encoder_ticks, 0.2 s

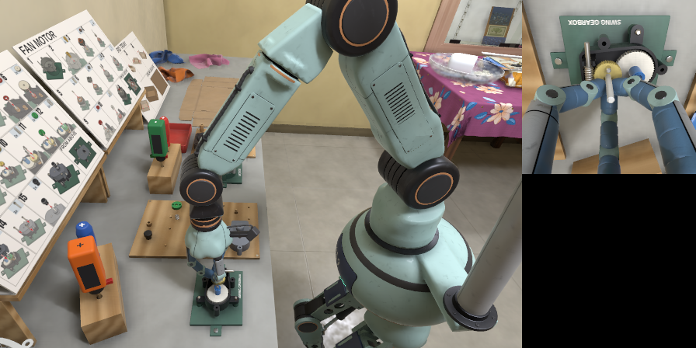R joints -10 24 116 4 35 -53, 396 88 66, -7 6 -100, 51 86 1, 1, tips 0 -10 145, 9 4 146, -5 3 144. Torso joints 276. Base. Camera 357 527 671, -9 -80 -60, -100 5 8
1936,2324,3370,2097,2450,1442,1,0,-10,145,9,4,146,-5,3,144,276,0,0,2048

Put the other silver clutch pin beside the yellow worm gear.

1936,2324,3370,2097,2449,1442,6,0,-13,145,15,7,146,-11,7,145,276,0,0,2048
